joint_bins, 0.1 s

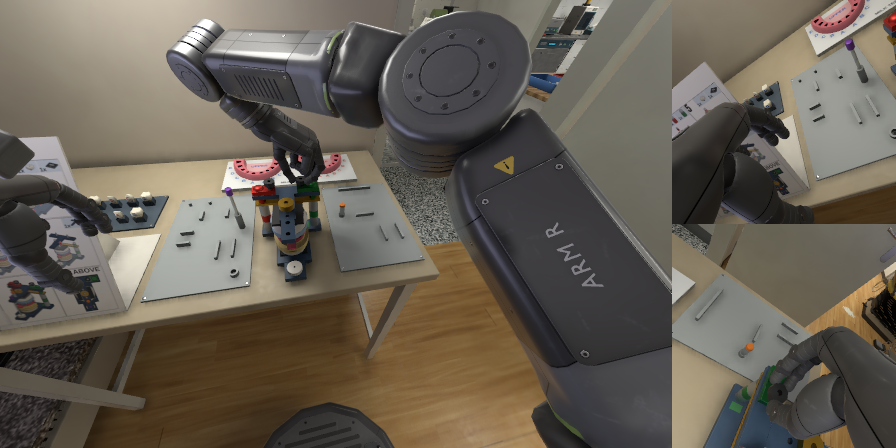R joints 129 -10 -119 49 110 -116 139, 565 -30 980, 0 0 -100, -6 -100 0, 15, tips 15 32 124, 24 62 126, 6 62 125, -10 43 56, -22 42 51. L joints 147 66 -100 135 89 -92 76, 394 248 1013, 1 0 -100, -99 -17 -1, 74, tips 15 -2 124, 24 -91 126, 7 -92 125, -10 -40 66, -21 -39 59. Torso joints 169. Base. Camera 171 -16 1248, 67 -16 -72, -20 -98 4

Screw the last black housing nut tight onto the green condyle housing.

130 135 134 146 118 136 118 47 128 127 128 128 129 128 128 128 128 128 128 128 128 128 128 128 128 128 128 128 128 128 198 128 128 128 128 128 128 128 128 128 128 128 128 128 128 128 128 128 128 128
